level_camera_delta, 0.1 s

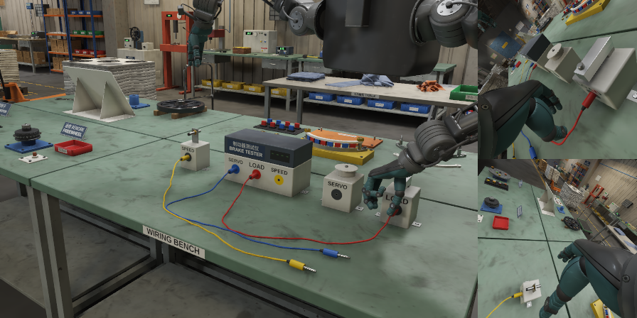R -149 145 1474, -5 100 -8, -26 6 96, 96, tips 15 -12 123, 21 106 124, 4 106 125, -13 107 122. L 371 452 984, -12 98 -12, 60 -2 -80, 34, tips 15 -22 124, 24 -71 125, 6 -72 125, -10 -40 66. Base. Camera 536, 0 32 95, 100 -1 0

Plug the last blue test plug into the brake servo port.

R500500500 L461497475482532509499t500500500i500500500m500500500r500500500 B500500500
